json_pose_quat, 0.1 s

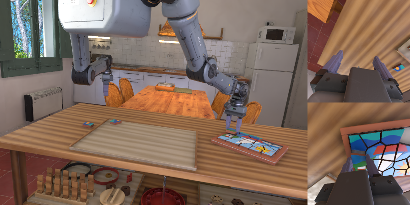R 613 -284 60, 0 0 -100, 1 -100 0, 42. L 389 495 133, 0 0 -100, -57 -82 0, 94. Base. Camera -488 -644 423, 75 62 -23, 65 -76 7
{"right": {"position": [0.613, -0.284, 0.060], "rotation": [0.001, -1.000, -0.006, 0.001], "gripper": 0.042}, "left": {"position": [0.389, 0.495, 0.133], "rotation": [0.002, 0.955, -0.296, 0.000], "gripper": 0.094}, "base": [0.000, 0.000, 0.000]}

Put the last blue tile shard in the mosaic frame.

{"right": {"position": [0.613, -0.284, 0.051], "gripper": 0.039}}
